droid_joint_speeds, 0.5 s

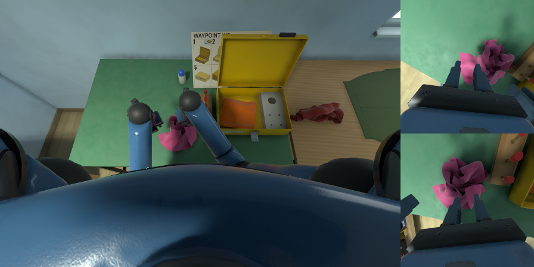R joints -40 10 110 0 -109 -158, 413 63 157, 15 13 -98, 32 -95 -8, 31. L joints -4 -11 134 -5 -109 -152, 385 212 158, 23 7 -97, 44 -90 4, 32. Torso joints 714. Base. Head 0 69. Camera 86 -3 834, 36 0 -93, 0 -100 0

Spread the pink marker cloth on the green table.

[0.02, 0.13, -0.38, 0.00, -0.12, -0.02, 0.66, -0.02, -0.03, -0.40, 0.00, 0.26, 0.06, 0.66, 0.000, 0.000, 0.001, 0.000, 0.00, 0.00]
